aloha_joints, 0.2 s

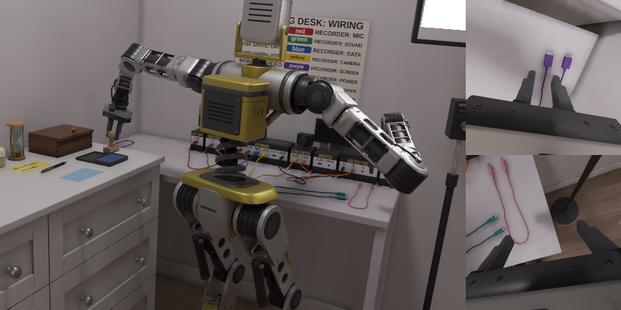R joints -8 59 6 132 52 -81 23, 385 -321 882, 46 8 -88, 17 -99 0, 110. L joints 42 101 -90 57 114 -56 149, 128 765 825, -13 15 -98, -28 94 18, 29. Torso joints 390. Base. Camera -1226 -873 1346, 77 58 -26, 61 -79 8
[0.735, 1.762, -1.567, 0.989, 1.994, -0.976, 2.603, 0.26, -0.148, 1.024, 0.098, 2.300, 0.916, -1.418, 0.403, 1.00, 0.390, 0.000, 0.000, 0.000]

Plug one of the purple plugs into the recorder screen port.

[0.734, 1.733, -1.631, 0.904, 2.076, -0.954, 2.572, 0.26, -0.146, 1.024, 0.097, 2.300, 0.916, -1.419, 0.403, 1.00, 0.390, 0.000, 0.000, 0.000]
